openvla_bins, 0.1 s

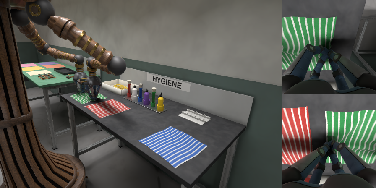R -384 25 1409, -2 95 33, 2 -33 95, 0, tips 0 -8 183, 13 -2 183, 2 6 182, -11 0 184. L -534 -26 1553, -3 94 33, -100 -3 1, 0, tips 0 3 181, 15 0 172, 4 -11 174, -9 -6 183. Base. Camera 529, 2 -94 -33

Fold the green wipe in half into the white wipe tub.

128 125 127 128 128 128 0 128 128 128 128 128 128 128 128 128 128 128 128 128 126 127 128 128 128 0 128 128 128 128 128 128 128 128 128 128 128 128 128 128 128
